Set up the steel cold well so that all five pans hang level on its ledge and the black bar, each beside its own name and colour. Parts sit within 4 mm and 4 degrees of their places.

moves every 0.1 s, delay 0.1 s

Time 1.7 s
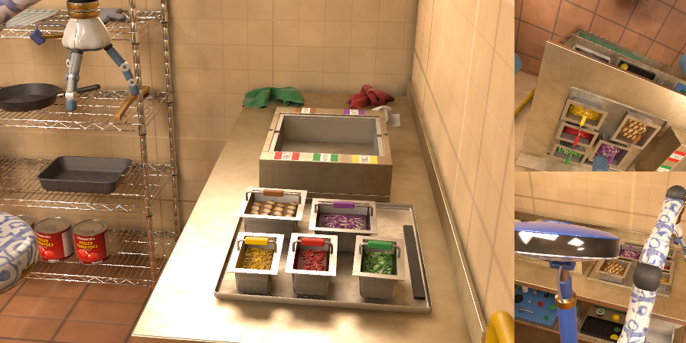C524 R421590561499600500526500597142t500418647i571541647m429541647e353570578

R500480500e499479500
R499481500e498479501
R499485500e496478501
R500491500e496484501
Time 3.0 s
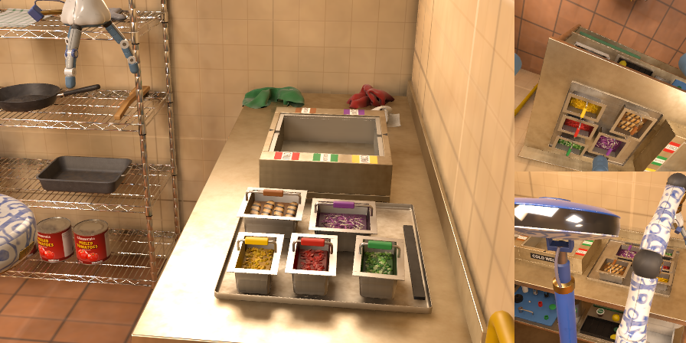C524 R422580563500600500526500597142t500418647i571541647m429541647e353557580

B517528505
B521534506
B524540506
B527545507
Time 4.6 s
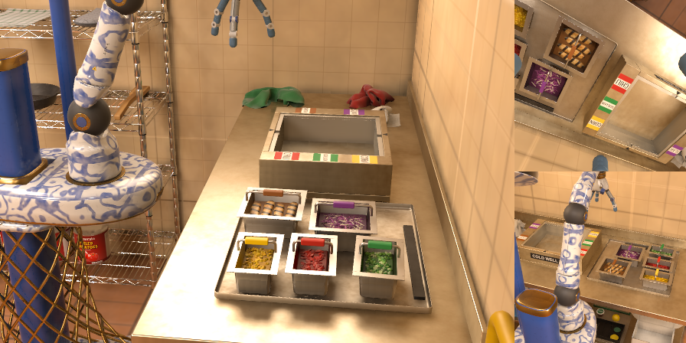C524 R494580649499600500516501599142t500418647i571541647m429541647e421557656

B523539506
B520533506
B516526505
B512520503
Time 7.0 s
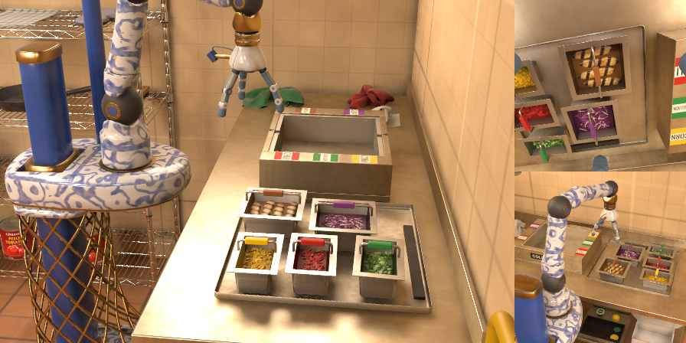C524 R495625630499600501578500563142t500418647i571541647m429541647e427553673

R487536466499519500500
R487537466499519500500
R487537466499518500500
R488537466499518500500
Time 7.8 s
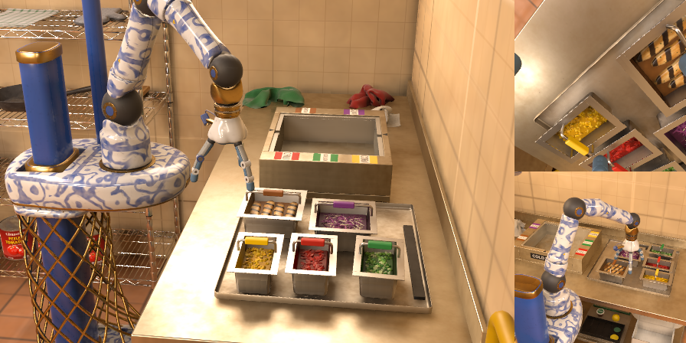C524 R483659600499600501600500510142t500418647i571541647m429541647e440560659

R488535468499518500500
R490527475499514500500
R493518483499509500500
R497509492
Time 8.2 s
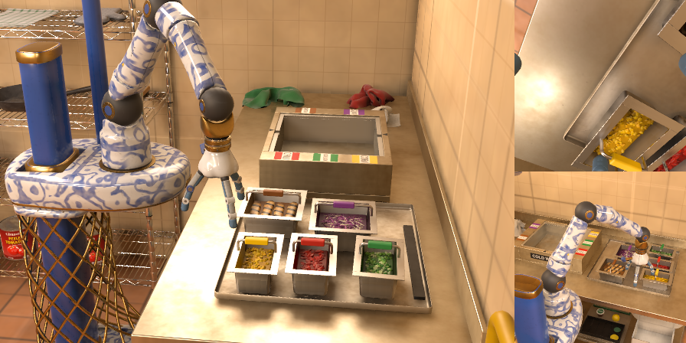C524 R479670590499600501599501489142t500418647i571541647m429541647e445566652

R499503498
hold
R500499500500501500500
R500499500
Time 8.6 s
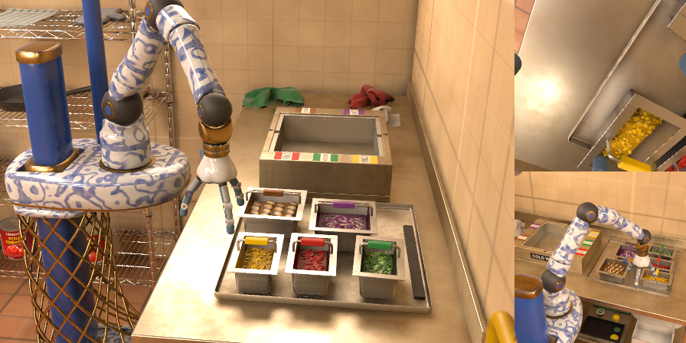C524 R478672588499600500599501486142t500418647i571541647m429541647e446567650

hold
R500501501
R498506501500499500500
R497512501
R498520500
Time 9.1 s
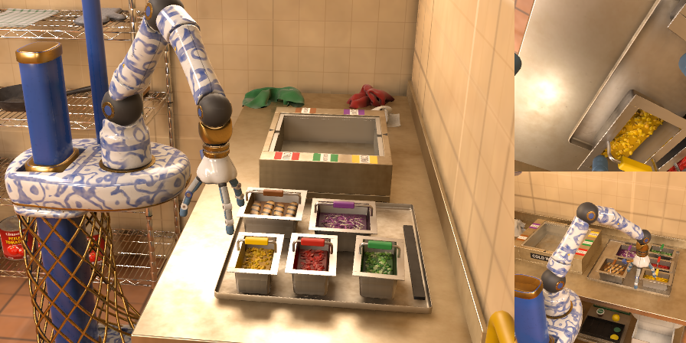C524 R478674589499600500599501487142t500418647i571541647m429541647e447567649

R500528500
R500534500
R500535500
R500531500499500499500
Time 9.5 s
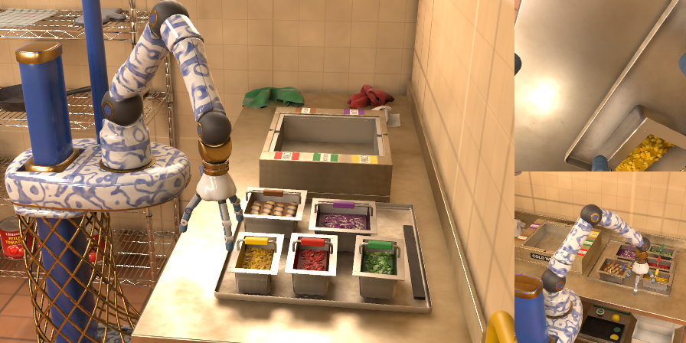C524 R478685589499600500599501487142t500418647i571541647m429541647e450571646

R500525500
R500518500
R499513500
R497507501
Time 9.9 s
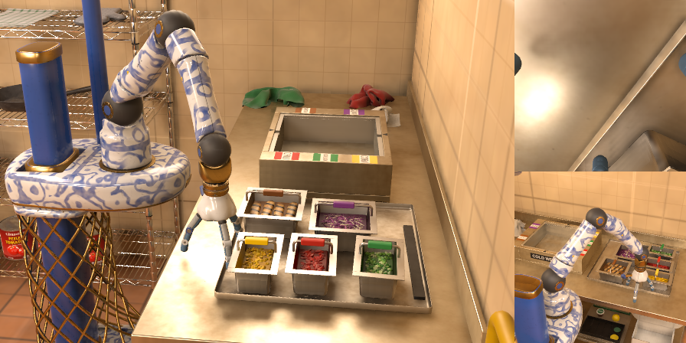C524 R478697589500600500599500487142t500418647i571541647m429541647e453576641

R493502501
R489500502
R485500502
R478500502i499497501
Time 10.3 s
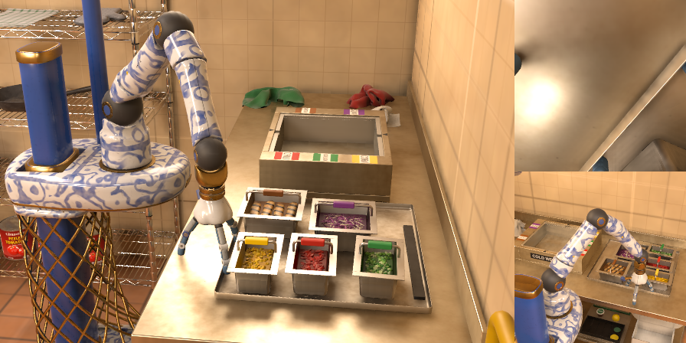C524 R475698589500600500599500487142t500418647i572543646m429543646e452576641

R471500503500500501500i499494502m501495502
R467500504i497493503m502494502
R468500503i496492503m502493502e489493500
R469500503i496490504m502492502
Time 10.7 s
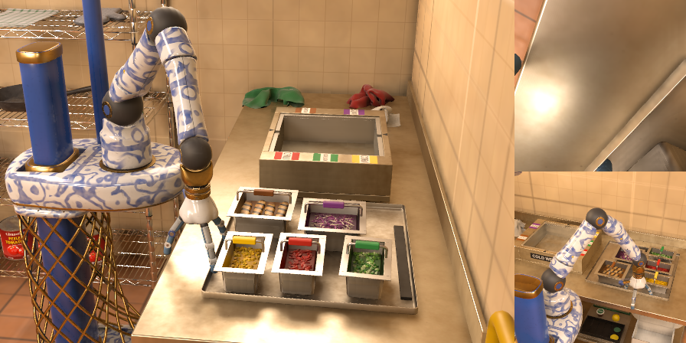C524 R464698591500600499599500487142t500418647i572549644m429547645e446572640

R468500503i495489504m502491502
R467500503i495488504m501491502
R468500503i494487504m501490502
R469500504i495486504m500490502
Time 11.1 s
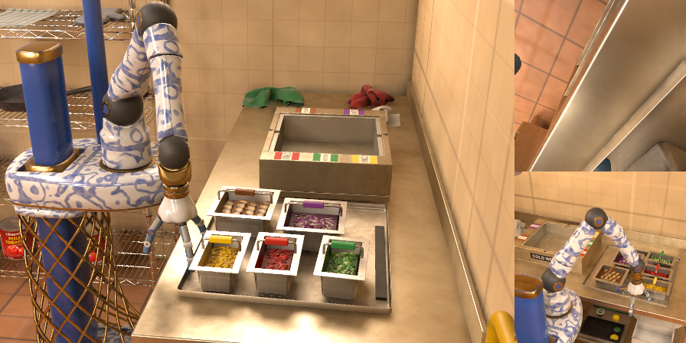C524 R453698592500600499599500487142t500418647i572548645m429544646e442570640

R470500504i495485504
R474500503i496485504
R480500502i496484504m502493502
R489498501m502495502
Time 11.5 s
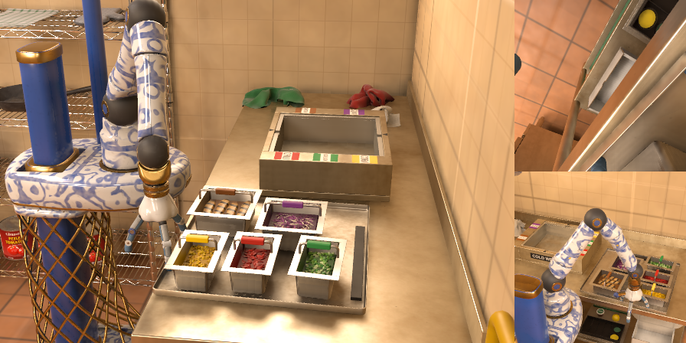C524 R442698593500600500599500487142t500418647i571543646m428539647e435568639

R496495500m502496502
R498488500i497487503
R498481500m502499501
R497482500i499490502m501500500
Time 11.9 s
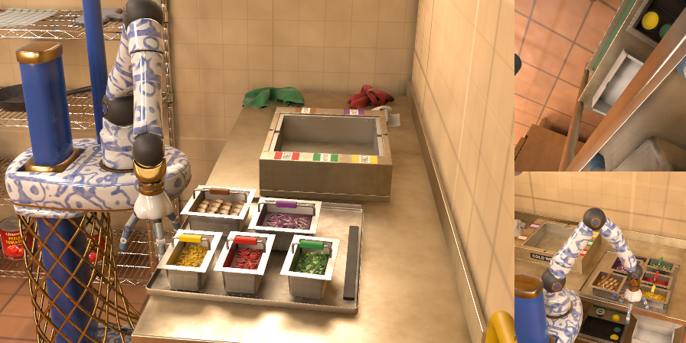C524 R440696593500600499599500486142t500418647i569539648m430536648e434566641

R499486500i500497501m500504499
R501492500i502509498m499505498
Ri502511497
hold
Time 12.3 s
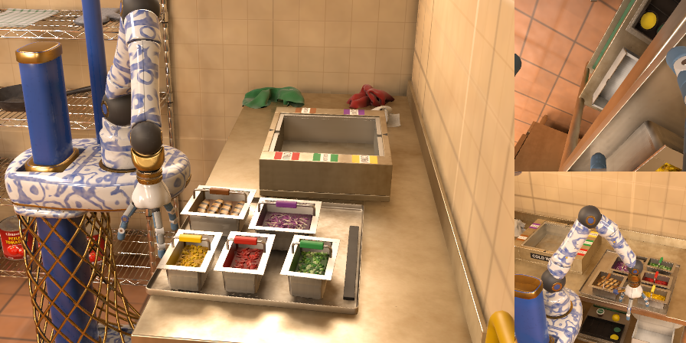C524 R440690593500600500599500487142t500418647i569532649m430538648e432563645

hold
R500490500t500506500i496499499m505498500
R500478500t500512500i491495500m510495500
R503466501t500512500i490494500m510494500
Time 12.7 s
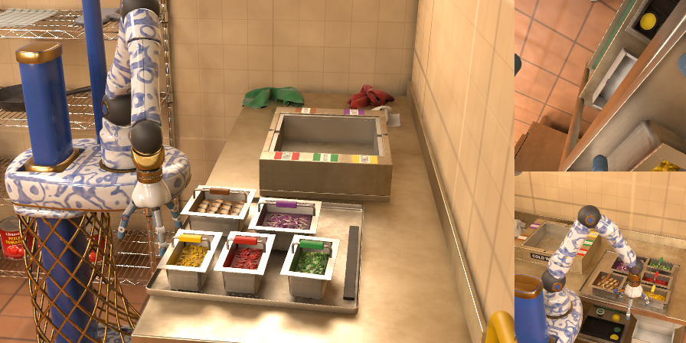C524 R440687593500600500599500487140t500422647i568539647m433539647e431562648

R509458502500501500500t500510500i490494500m509494500
R521463503500507500500t500506500i490494500m509494500
R533473504501513500500t500505500i490494500m510495500
R542485504501518500500t500505500i490494500m510495500
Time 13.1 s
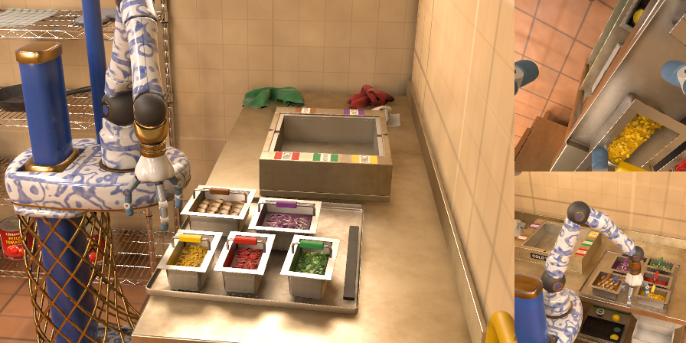C524 R444672594500600499599500483115t500434647i556532647m443532647e428558656

R546494505501522500500t500506500i490494500m510495500
R548499505500524500500t500508500i490494500m510494500
R548500505500524499500t500508500i490494500m510494500
R548500506500523499500t500509500i490494500m510494500
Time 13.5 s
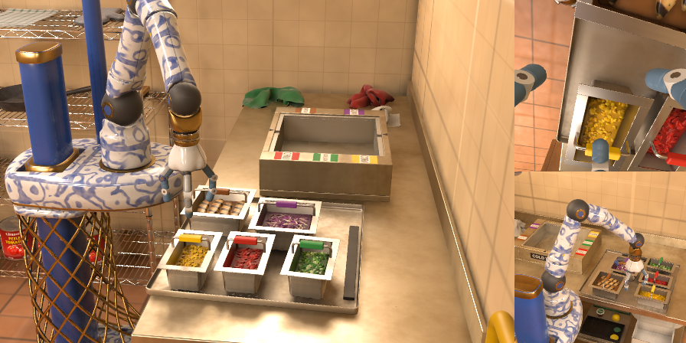C524 R464668596499600500588501453092t500441647i544525647m455526647e436559657

R547500506500523499500t500509500i489494500m510494500
R547500506500524499500t500509500i490495500m511494500e528513504
R548500505500524499500t500509500i495498500m505497500
R548500506500523499500t500512500i496498500m505497500
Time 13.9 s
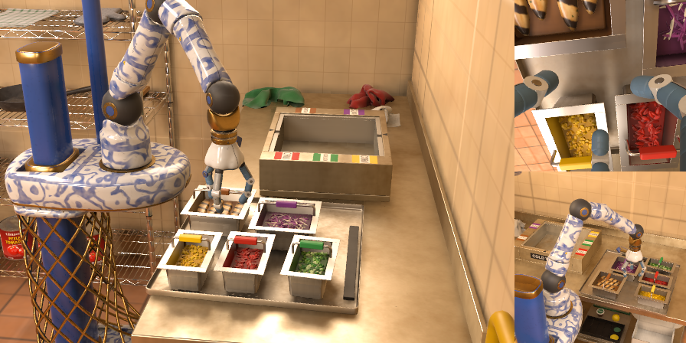C524 R485668598499600500565501424067t500452647i533519647m467519647e448564658

R547500506500523499500t500512500
R547499506500524499500t500503499i493496498m507496498
R547499505500524499500t500510496i484491494m516491494
R547500505500523499500t500503499i498498499m502499499
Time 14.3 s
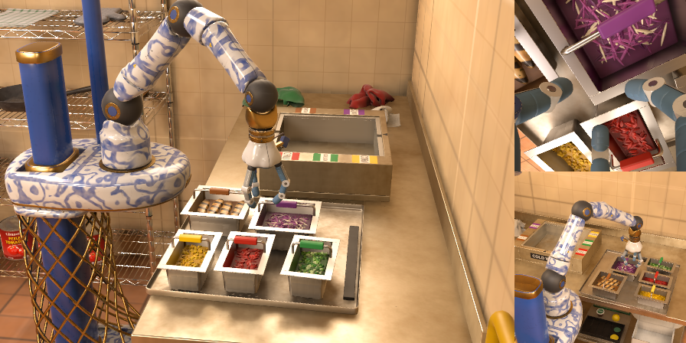C524 R506668601499600500534500406051t500464647i528516647m472516647e460572660

R547500505500523499500t500503501i505503502m495503502
R547500506500523499500i509505503m491505503
R544500505500522499500
R534500504500518500500
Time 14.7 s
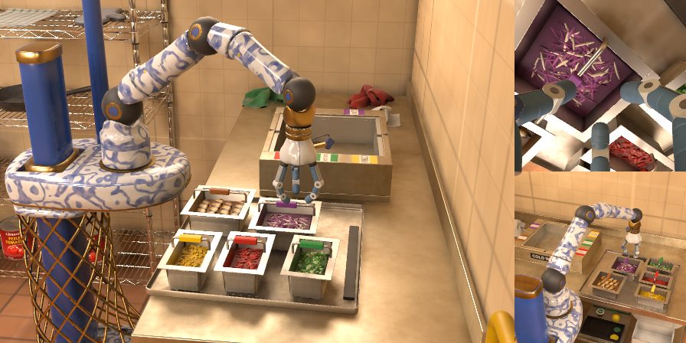C524 R528668603499600500498500400047t500467647i527515646m473515646e472585659

R523500503500512499500
R512500501500506499500
hold
hold
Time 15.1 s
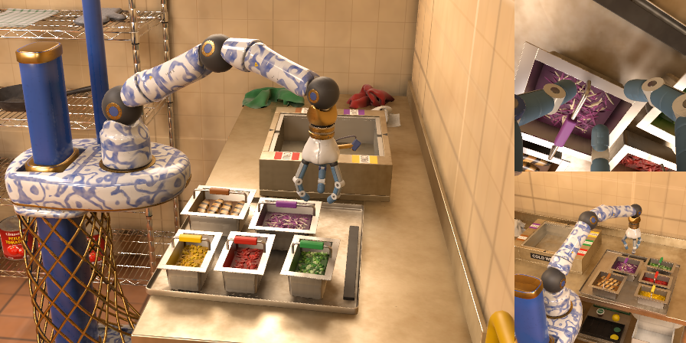C524 R539668605499600500479500402049t500467647i528516646m472516647e478594657

hold
hold
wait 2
R500499499
hold
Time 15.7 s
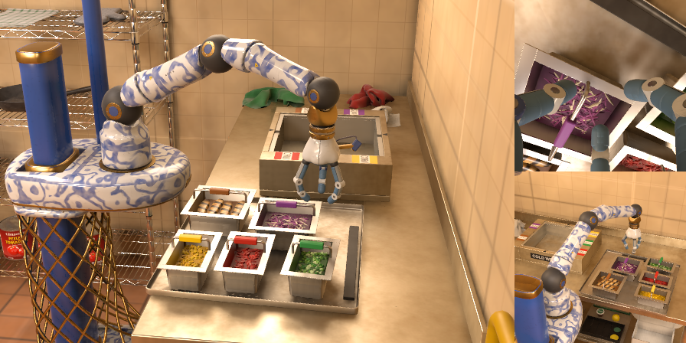C524 R539668605499600500479500402049t500467647i528516646m472516647e478594657

hold
hold
B500497500
B500489500
